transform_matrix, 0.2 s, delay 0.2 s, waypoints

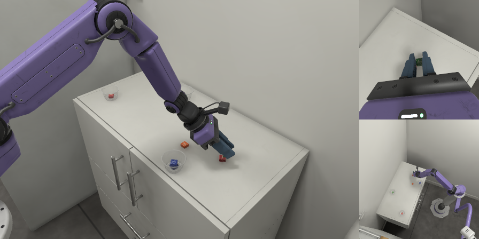R 598 -111 869, 46 -51 -73, -73 -68 2, 20. Camera 105 -434 1415, 54 58 -61, 73 -68 0
matrix: 0.504 -0.729 0.463 0.598 -0.521 -0.684 -0.510 -0.111 0.688 0.016 -0.725 0.869; gripper: 0.020

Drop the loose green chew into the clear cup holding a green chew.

matrix: 0.646 -0.497 0.579 0.644 -0.374 -0.868 -0.327 -0.018 0.665 -0.005 -0.747 0.879; gripper: 0.017
